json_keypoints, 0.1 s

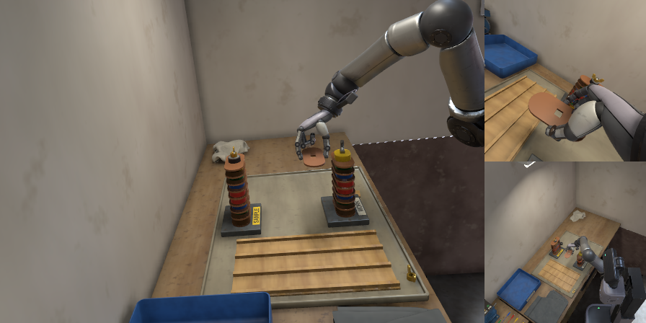R 384 -370 227, 21 35 -91, 87 -50 1, 32, tips 13 8 105, 12 69 105, 5 37 55, -8 35 49. Base. Camera 935 432 622, -38 -85 -38, -89 45 -11
{"arm": {"points": [358.8, -411.8, 336.5, 361.7, -357.3, 226.6, 406.5, -382.9, 227.2], "thumb": [12.9, 8.4, 104.7], "index": [12.2, 68.6, 105.3], "middle": [5.3, 36.6, 54.7], "ring": [-8.2, 34.9, 48.7]}, "base": [0.0, 0.0, 0.000]}

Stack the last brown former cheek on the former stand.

{"arm": {"points": [308.3, -428.4, 382.8, 316.9, -377.3, 273.1, 349.0, -395.5, 273.3], "thumb": [11.9, 16.3, 103.7], "index": [12.8, 61.1, 104.7], "middle": [5.3, 37.1, 54.2], "ring": [-8.2, 35.3, 48.2]}, "base": [0.0, 0.1, 0.000]}
